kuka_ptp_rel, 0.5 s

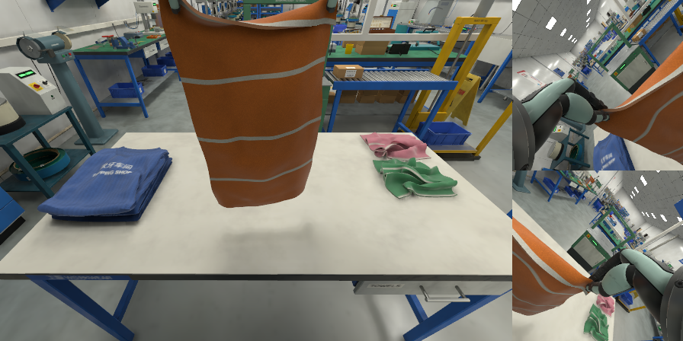R joints 125 47 -49 73 117 -131 95, 559 -104 1331, 17 0 -99, 99 0 17, 1, tips 12 29 105, 16 42 105, 7 42 107. L joints 119 49 -43 84 108 -131 98, 555 108 1332, 32 0 -95, -95 0 -32, 0, tips 13 -29 106, 18 -41 105, 3 -42 105. Torso joints 200. Base. Head 0 29. Camera 180 -2 1332, 78 0 -63, 0 -100 0

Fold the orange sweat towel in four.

R: PTP_REL {A1 0.95, A2 2.58, A3 -1.46, A4 4.02, A5 4.53, A6 -1.51, A7 3.72}
R: GRIP(0.0)
L: PTP_REL {A1 1.51, A2 1.53, A3 -1.70, A4 2.82, A5 4.23, A6 -1.65, A7 3.96}
